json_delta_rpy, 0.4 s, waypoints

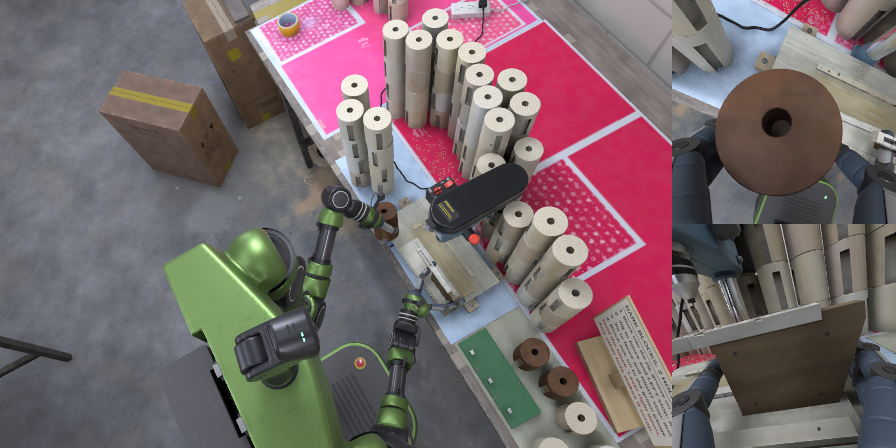R 512 121 792, 100 6 4, 6 -99 -16, 125, tips 0 -72 145, 12 71 147, -12 70 147. L 446 378 866, 42 1 -91, 29 -95 12, 74, tips 0 45 145, 12 -48 146, -12 -45 146. Base. Camera 153 -191 2319, 10 41 -91, 86 -49 -13

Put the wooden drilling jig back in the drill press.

{"right": {"position": {"x": -5.7, "y": -3.5, "z": 2.2}, "rotation": {"roll": -2.1, "pitch": 0.2, "yaw": -0.5}, "grip": 1.00, "thumb": {"thumb_x": 0.0, "thumb_y": 0.4, "thumb_z": -0.2}, "index": {"index_x": 0.0, "index_y": -0.4, "index_z": 0.1}, "middle": {"middle_x": 0.0, "middle_y": -0.1, "middle_z": 0.1}}, "left": {"position": {"x": 34.8, "y": 1.0, "z": -22.0}, "rotation": {"roll": 14.3, "pitch": -5.3, "yaw": -7.3}, "grip": 0.47, "thumb": {"thumb_x": 0.0, "thumb_y": -32.1, "thumb_z": -6.2}, "index": {"index_x": 0.0, "index_y": 29.3, "index_z": -3.7}, "middle": {"middle_x": 0.0, "middle_y": 25.8, "middle_z": -4.6}}, "base": {"forward": 0.1, "left": 0.0, "turn_left": 0.0}}
